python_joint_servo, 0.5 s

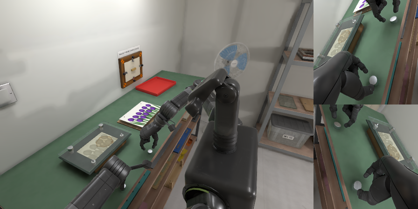R joints 106 57 -93 138 71 -61 45, 375 -107 37, -1 1 -100, 73 69 0, 19, tips 15 23 124, 15 70 125, 6 44 65, -10 42 58, -22 41 52. L joints 128 55 -117 139 71 -49 50, 374 114 36, 1 1 -100, -73 69 0, 18, tips 15 -24 124, 16 -70 125, 7 -44 65, -10 -42 58, -22 -41 52. Torso joints 196. Base. Camera 45 434 652, 41 -77 -50, -88 -47 1
right.servo_j([1.847, 0.993, -1.616, 2.416, 1.236, -1.064, 0.783])
right.gripper.move(0.019)
right.move_thumb(0.015, 0.023, 0.124)
right.move_index(0.015, 0.070, 0.125)
right.move_middle(0.006, 0.044, 0.065)
right.move_ring(-0.010, 0.042, 0.058)
right.move_little(-0.022, 0.041, 0.052)
left.servo_j([2.230, 0.957, -2.043, 2.433, 1.231, -0.853, 0.869])
left.gripper.move(0.018)
left.move_thumb(0.015, -0.024, 0.124)
left.move_index(0.016, -0.070, 0.125)
left.move_middle(0.007, -0.044, 0.065)
left.move_ring(-0.010, -0.042, 0.058)
left.move_little(-0.022, -0.041, 0.052)
torso.move(0.196)
base.move(0.000, 0.000, 0.000)

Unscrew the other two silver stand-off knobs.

right.servo_j([1.952, 0.764, -1.582, 2.151, 1.180, -1.379, 1.389])
right.gripper.move(0.022)
right.move_thumb(0.015, 0.021, 0.124)
right.move_index(0.015, 0.073, 0.125)
right.move_middle(0.006, 0.043, 0.073)
right.move_ring(-0.010, 0.041, 0.064)
right.move_little(-0.022, 0.040, 0.058)
left.servo_j([2.228, 0.848, -1.962, 2.017, 1.738, -0.802, 0.082])
left.gripper.move(0.022)
left.move_thumb(0.016, -0.022, 0.124)
left.move_index(0.015, -0.072, 0.125)
left.move_middle(0.006, -0.044, 0.073)
left.move_ring(-0.010, -0.040, 0.064)
left.move_little(-0.021, -0.039, 0.059)
